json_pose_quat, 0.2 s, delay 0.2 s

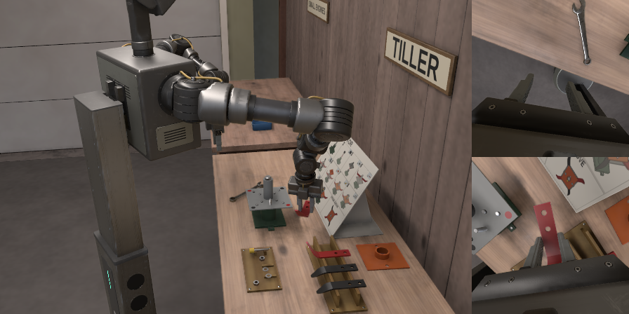R 465 -287 958, 16 12 -98, 60 -80 0, 29. L 440 260 1021, 0 0 -100, -35 -94 0, 64. Base. Camera -485 -1333 1808, 49 77 -42, 83 -55 -4
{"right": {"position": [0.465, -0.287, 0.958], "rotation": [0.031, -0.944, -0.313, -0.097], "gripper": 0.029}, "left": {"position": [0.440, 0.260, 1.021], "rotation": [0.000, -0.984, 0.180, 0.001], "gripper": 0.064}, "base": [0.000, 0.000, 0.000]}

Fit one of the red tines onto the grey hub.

{"right": {"position": [0.467, -0.239, 0.967], "rotation": [0.060, -0.795, -0.598, -0.083], "gripper": 0.020}}
